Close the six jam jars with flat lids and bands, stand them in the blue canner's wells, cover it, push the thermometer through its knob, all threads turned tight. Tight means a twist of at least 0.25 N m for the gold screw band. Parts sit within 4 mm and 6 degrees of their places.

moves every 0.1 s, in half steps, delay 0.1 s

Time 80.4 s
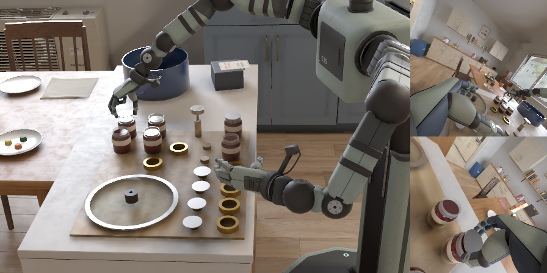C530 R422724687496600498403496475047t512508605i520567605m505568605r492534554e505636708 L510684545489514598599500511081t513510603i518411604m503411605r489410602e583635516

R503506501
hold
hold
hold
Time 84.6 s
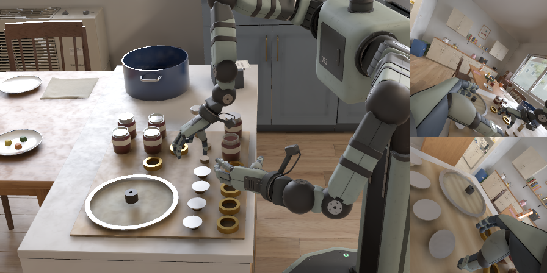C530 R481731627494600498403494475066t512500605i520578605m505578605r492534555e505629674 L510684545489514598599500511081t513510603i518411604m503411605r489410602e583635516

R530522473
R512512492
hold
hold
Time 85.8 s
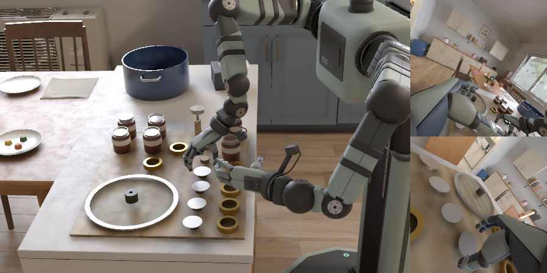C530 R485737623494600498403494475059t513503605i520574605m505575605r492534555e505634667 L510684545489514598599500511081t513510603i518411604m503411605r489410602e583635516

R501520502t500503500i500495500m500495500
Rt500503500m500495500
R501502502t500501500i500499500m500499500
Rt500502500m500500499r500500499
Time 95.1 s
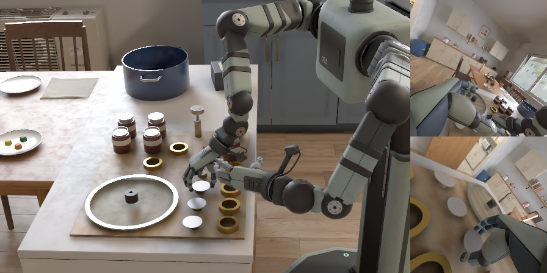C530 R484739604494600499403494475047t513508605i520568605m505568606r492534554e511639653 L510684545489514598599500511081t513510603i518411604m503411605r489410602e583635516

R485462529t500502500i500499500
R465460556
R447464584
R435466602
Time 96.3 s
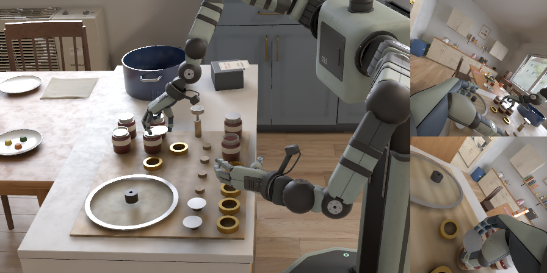C530 R450719656494600498403494475047t513508605i520568605m505568606r492534553e507621703 L510684545489514598599500511081t513510603i518411604m503411605r489410602e583635516

R481500534
R494502513
hold
hold
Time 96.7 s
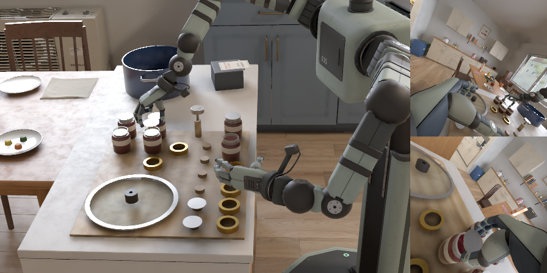C530 R446719662494600498403494475047t513508605i520568605m505568606r492534553e508621705 L510684545489514598599500511081t513510603i518411604m503411605r489410602e583635516

R501500502
hold
hold
R501502502
R501508502497500499500
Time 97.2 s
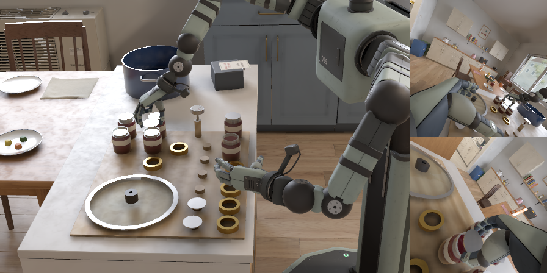C530 R445719662494600498403494475047t513508605i520568605m505568606r492534553e507622705 L510684545489514598599500511081t513510603i518411604m503411605r489410602e583635516

R498518501496500498500
R499524503496500498500
R500520500
R501514502
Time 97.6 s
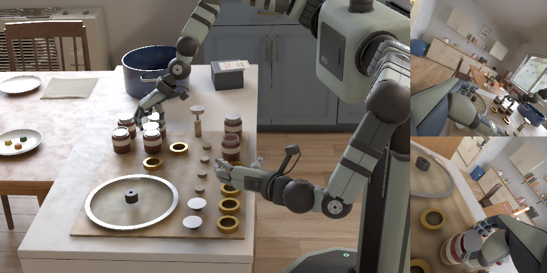C530 R445723662495600496403494475047t513508605i520568605m505568606r492534553e506625705 L510684545489514598599500511081t513510603i518411604m503411605r489410602e583635516

R501506502
hold
Rt499502500
hold
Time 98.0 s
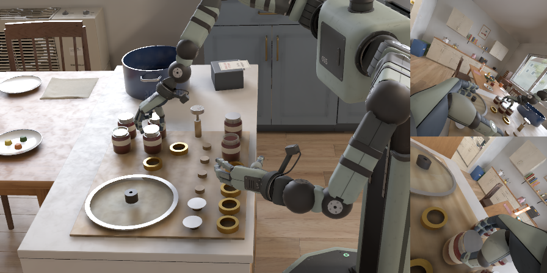C530 R445724662495600496403494475047t513508605i520567605m505567606r492534553e506626704 L510684545489514598599500511081t513510603i518411604m503411605r489410602e583635516

hold
Rt500501500m500499500
R501500502t501500500m500501500
Rt500499500i500501500
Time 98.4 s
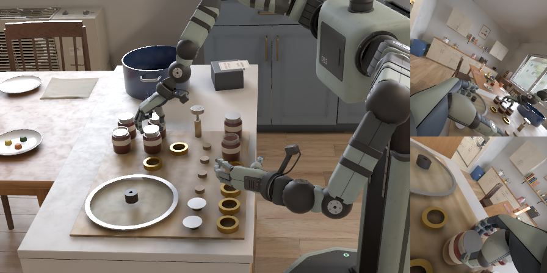C530 R445725662495600496403494475047t513507605i520567605m505567606r492534553e506626704 L510684545489514598599500511081t513510603i518411604m503411605r489410602e583635516

Rt500499500i500502500m500502500
Rt500498500m500502500
Rt500496500i500504500m500504500
Rt500493500i500508500m500508500r500500501
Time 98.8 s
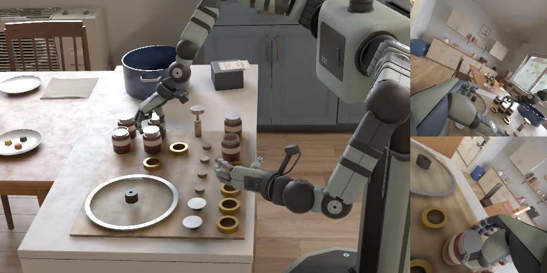C530 R445725662495600496403494475052t513505605i520570605m505570606r492534553e506626704 L510684545489514598599500511081t513510603i518411604m503411605r489410602e583635516

Ri500509500m500509500
Rt500497500i500506500r500500502
hold
hold
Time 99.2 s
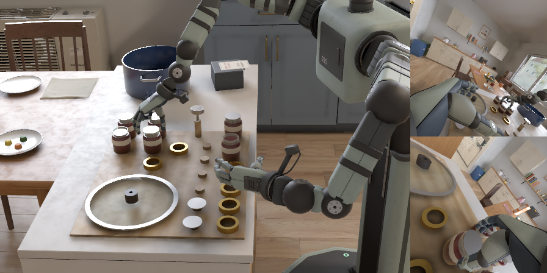C530 R445725662495600496403494475066t513500605i520578606m505579606r492534555e506626704 L510684545489514598599500511081t513510603i518411604m503411605r489410602e583635516

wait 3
R504492502
R504484500
R507478488
R515476471
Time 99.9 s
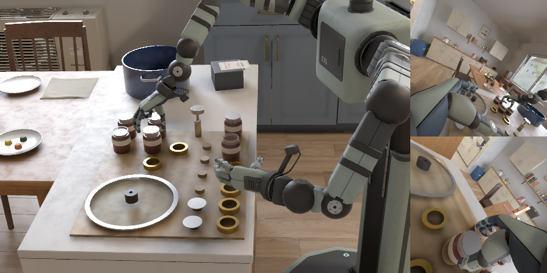C530 R445722661495600496403494475066t513500605i520578606m505579606r492534555e507624704 L510684545489514598599500511081t513510603i518411604m503411605r489410602e583635516

R530486440e495494467
R545500411
R554512389
R560516378
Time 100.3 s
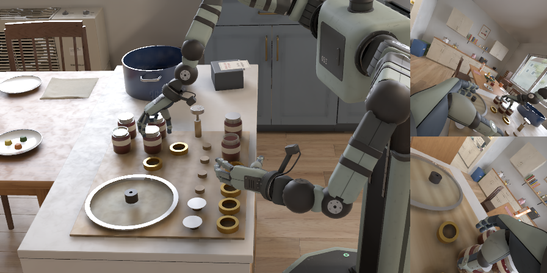C530 R453722644495600496403494475066t513500605i520578606m505579606r492534555e505623693 L510684545489514598599500511081t513510603i518411604m503411605r489410602e583635516

R560518376503500501500
R560518378
R561520377501500502500
R561518377
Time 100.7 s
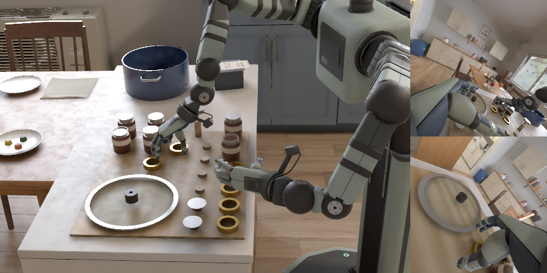C530 R466726618495600498403494475066t513500605i520578606m505579606r492534555e506628670 L510684545489514598599500511081t513510603i518411604m503411605r489410602e583635516

R560518378
R559518381501500502500e539550399
R555520390e541558409
R547522408e538562430
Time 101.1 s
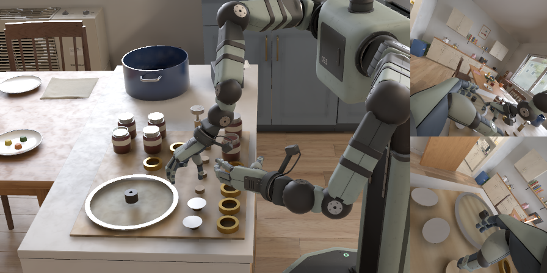C530 R478730592494600498403494475066t513500605i520578606m505579606r492534555e514637648 L510684545489514598599500511081t513510603i518411604m503411605r489410602e583635516

R532520439e527554457
R518516469e513540475
R508508490
hold
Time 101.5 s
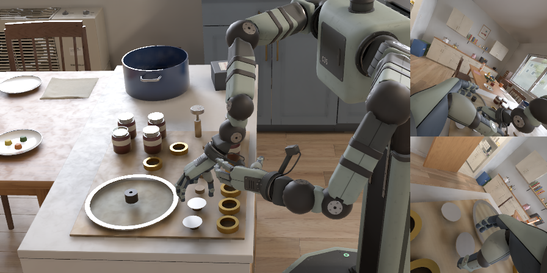C530 R482734583494600498403494475066t513500605i520578606m505579606r492534555e517645642 L510684545489514598599500511081t513510603i518411604m503411605r489410602e583635516

hold
hold
R499514503t500502500i500498500m500498500e498520501
R499528503t500505500i500494500m500494500e499538503
R500530504t500509500i500491500m500491500e501536502
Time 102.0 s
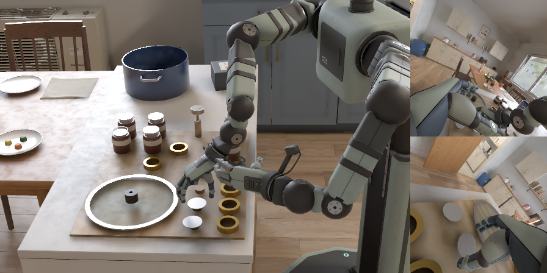C530 R482736583494600498403494475064t513501605i520577606m505578606r492534555e517649643 L510684545489514598599500511081t513510603i518411604m503411605r489410602e583635516

R500520504t500508500i500496500m500496500
R502508503t500503500i500496500m500495500
Rt500502500
Rt499500500i500499500m500498499
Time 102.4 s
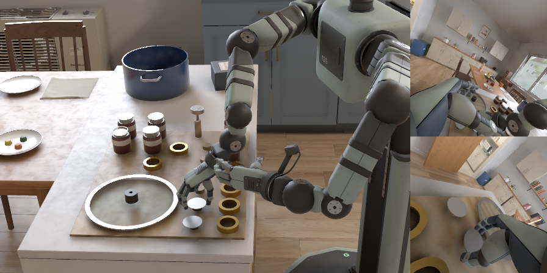C530 R482740583494600498403494475049t513508605i520570606m505571606r492534555e517651643 L510684545489514598599500511081t513510603i518411604m503411605r489410602e583635516

Rt500499500i500499500
Rm500499500
Rt500501500m500498500r500500499
R501492502
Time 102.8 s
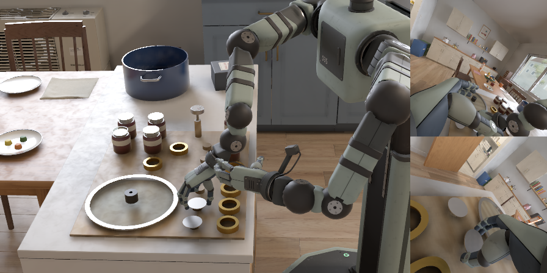C530 R482740583494600498403494475049t513508605i520569606m505569605r492534555e517651643 L510684545489514598599500511081t513510603i518411604m503411605r489410602e583635516

R500482504t500500499m501500500r500500501
R493470514t500499500m500499500r500500501
R479462530500502500500t500501500i500499500r500501500
R459466558500504500500t500502500r500500499
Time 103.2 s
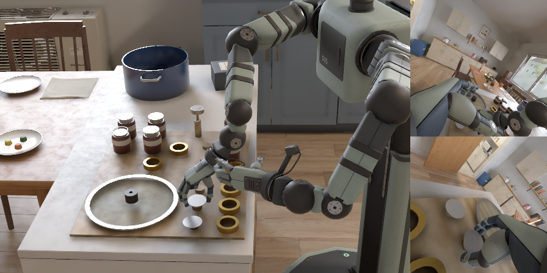C530 R481736584494600498403494475048t513507605i520569606m505568605r492534556e515647646 L510684545489514598599500511081t513510603i518411604m503411605r489410602e583635516

R440470584500506500500r500500498
R427472602500506500500i500499500m500498500
R420474609502506499500i500498500
R418476613502506499500
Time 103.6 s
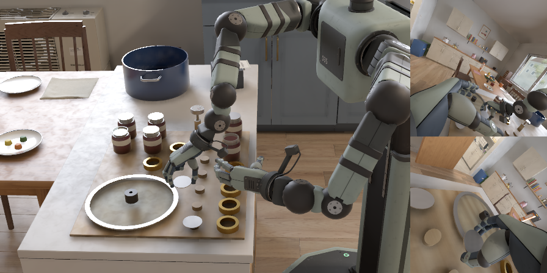C530 R468729602494600499402494479047t513509605i520568606m505568606r492534554e507639662 L510684545489514598599500511081t513510603i518411604m503411605r489410602e583635516

R420476611500506500500
R419476614500508500500
R418474613500508500500
R418474613500506500500
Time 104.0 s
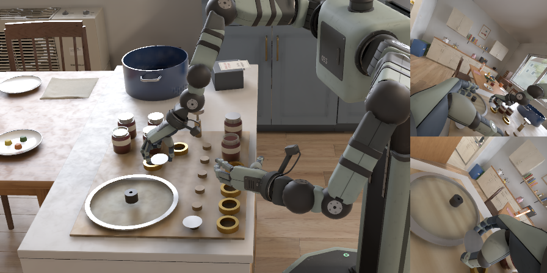C530 R450725625494600500401494484046t513508604i520567606m505567606r492534553e503634679 L510684545489514598599500511081t513510603i518411604m503411605r489410602e583635516

R420476611500506500500
R418476613500508500500r500500501
R422478608498508501500
R427482602498506501500
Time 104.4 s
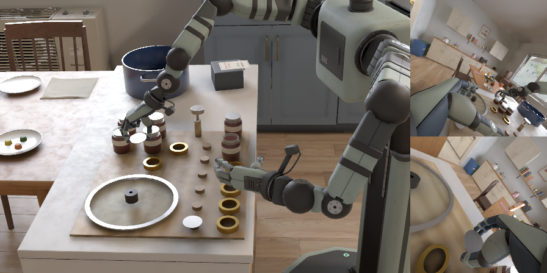C530 R433720648494600500401494489046t513508604i520567606m505567606r492534554e503632691 L510684545489514598599500511081t513510603i518411604m503411605r489410602e583635516

R438488588500504500500e497526525
R458498560
R478504533501502502500
R493502512
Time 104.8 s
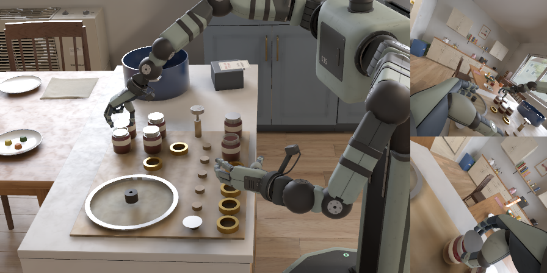C530 R421719664494600499401494492046t513508604i520567606m505567606r492534554e502636695 L510684545489514598599500511081t513510603i518411604m503411605r489410602e583635516

R500500504
hold
hold
hold
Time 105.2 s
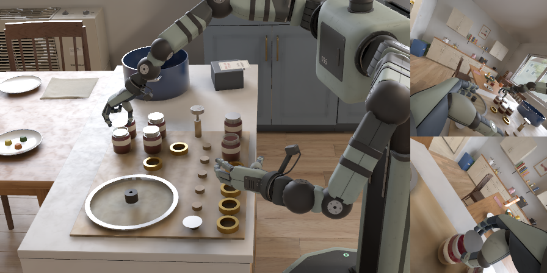C530 R420719664494600500401494492046t513508604i520567606m505567606r492534554e502636695 L510684545489514598599500511081t513510603i518411604m503411605r489410602e583635516

R501504502496500500500
R500510500492500498500
R498518501491500497500
R498522501492500498500
R501522502
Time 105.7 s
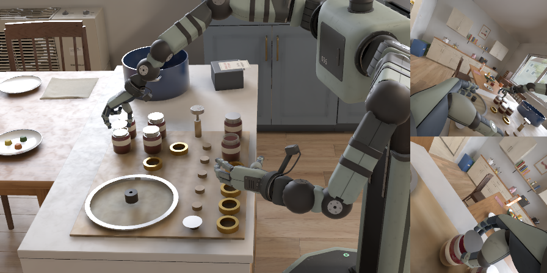C530 R420722664495600495400495493046t513508604i520567606m505567606r492534554e502640696 L510684545489514598599500511081t513510603i518411604m503411605r489410602e583635516

R503514501
hold
R501504502t500502500
hold
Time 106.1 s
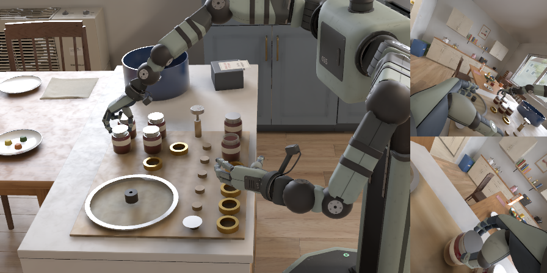C530 R420724664495600494400495493047t513507604i520566606m505567606r492534554e502641696 L510684545489514598599500511081t513510603i518411604m503411605r489410602e583635516

hold
Rt500502500
Rt500501500
Rt500499500m500501500
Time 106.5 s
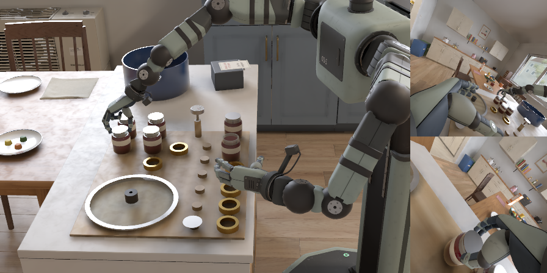C530 R420725664495600494400495493047t513507604i520566606m505567606r492534554e502641696 L510684545489514598599500511081t513510603i518411604m503411605r489410602e583635516

Ri500501500
Rt500499500i500502500m500502500
Rt500499500m500502500
Rt500497500i500504500m500504500
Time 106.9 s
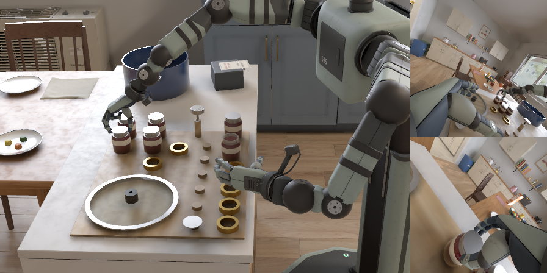C530 R420725664495600494400494493050t513505604i520568606m505569605r492534554e502641696 L510684545489514598599500511081t513510603i518411604m503411605r489410602e583635516

Rt500494500i500509500m500508500
Rt500493500i500510500m500509500r500500501
Rt500496500
Rt500499500
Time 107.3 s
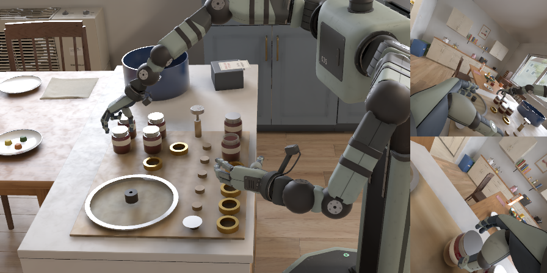C530 R420725664495600494400494493066t512499604i520577606m505577606r492534555e502641696 L510684545489514598599500511081t513510603i518411604m503411605r489410602e583635516

Rt500501500
hold
Rt500501500
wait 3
R504492502
R504484500
R510476489500498500500
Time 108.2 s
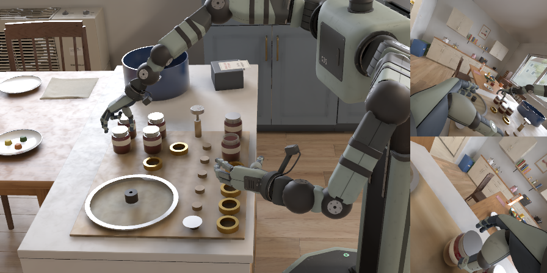C530 R420723664495600494400494493066t512500604i520578606m505578605r492534555e502640696 L510684545489514598599500511081t513510603i518411604m503411605r489410602e583635516

R520476473500494500500
R537484443500488500500
R555498415502482499500
R566506393502478499500
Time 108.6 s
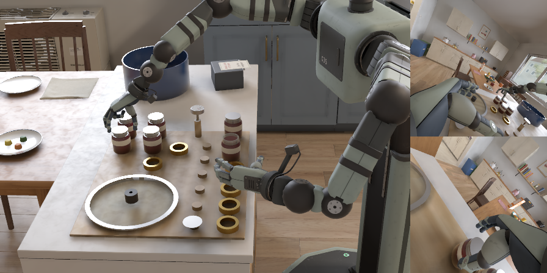C530 R427720652495600494401495484066t512500604i520578606m505578605r492534555e502635694 L510684545489514598599500511081t513510603i518411604m503411605r489410602e583635516

R571512385503478501500
R573514381501476502500e499506446
R573514384501476502500e501510442
R573514384501476502500e503512431
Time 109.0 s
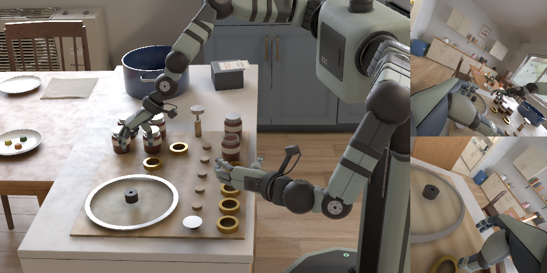C530 R441723628496600495405494468066t512500604i520578606m505578605r492534555e502635683 L510684545489514598599500511081t513510603i518411604m503411605r489410602e583635516

R573514381503476501500e508516424
R573514381502478499500
R572512382500478500500
R573514384501476502500
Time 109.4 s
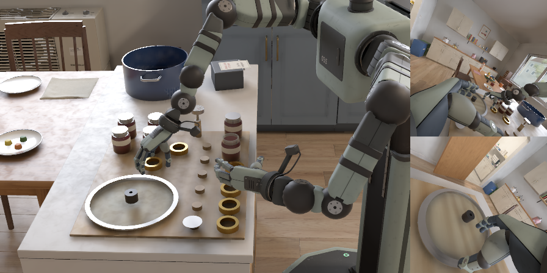C530 R456727602496600496412495452066t512500604i520578606m505578605r492534555e505637667 L510684545489514598599500511081t513510603i518411604m503411605r489410602e583635516

R571512385501476502500
R574512383501476502500
R572512387499476503500
R566516396499478503500
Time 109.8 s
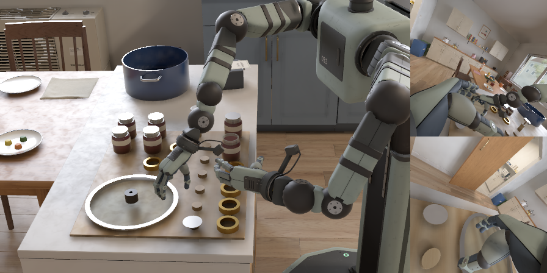C530 R471730577496600496422494438066t512500604i520578606m505578605r492534555e512643650 L510684545489514598599500511081t513510603i518411604m503411605r489410602e583635516

R557518411501482502500e548550438
R540516441500488500500e534550457
R520514473500494500500e522536479
R506508491
